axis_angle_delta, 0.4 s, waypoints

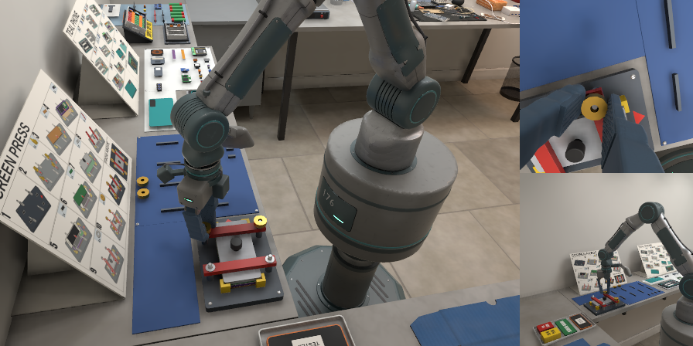R 546 28 58, -4 -2 -100, -76 -65 4, 25. Base. Camera 754 540 657, -41 -65 -64, -87 49 6

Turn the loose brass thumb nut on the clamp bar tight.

position: -0.2 0.2 0.0; rotation: -0.01 0.01 -1.00 12.3; gripper: 1.7
base: 0.0 0.0 0.0
